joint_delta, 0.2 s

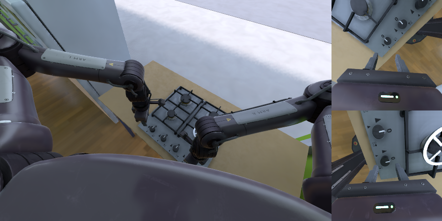R joints 87 28 -118 134 -69 -23 -41, 241 -99 935, 0 0 -100, 81 -59 0, 50. L joints 103 44 -115 124 -72 -1 -96, 375 160 1009, 0 0 -100, -99 -10 0, 50. Torso joints 838. Base. Head 10 58. Camera 125 12 1534, 52 9 -85, 17 -98 0

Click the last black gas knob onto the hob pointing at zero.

R589587546560463601479500 L561566466524494529453500 T499 B500500500 E500500
